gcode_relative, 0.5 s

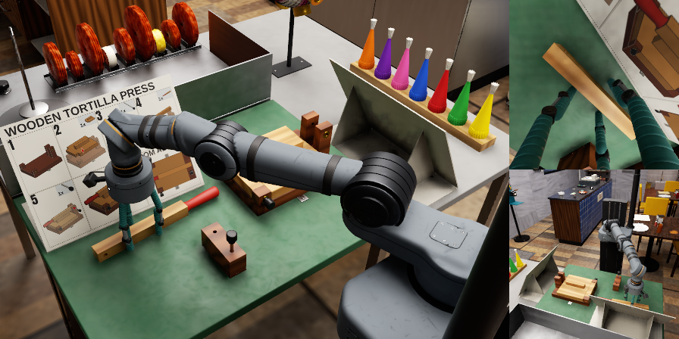R 659 309 21, -1 -1 -100, 100 8 -1, 74. Base. Camera -218 619 993, 61 -45 -65, -58 -82 2

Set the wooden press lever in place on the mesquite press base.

G91 G1 X-0.3 Y0.6 Z-0.3 A0.0 B0.0 C0.3 S33.7
